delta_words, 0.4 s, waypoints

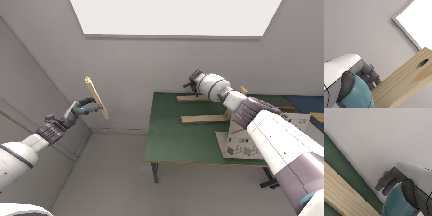R 301 649 833, 37 93 1, -4 1 100, 78, tips 21 9 154, 33 107 155, 9 107 155. L -385 479 498, 85 15 50, 50 1 -86, 54, tips 23 -20 153, 34 -95 155, 9 -94 154. Base. Head 2 46. Camera 1539, 0 72 70, 100 0 0

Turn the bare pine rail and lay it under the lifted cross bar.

R down 73 near 1 open 1t500500500i500500500m500500500 L right 0 close 15t503468493i499515498m500516496 B500500500
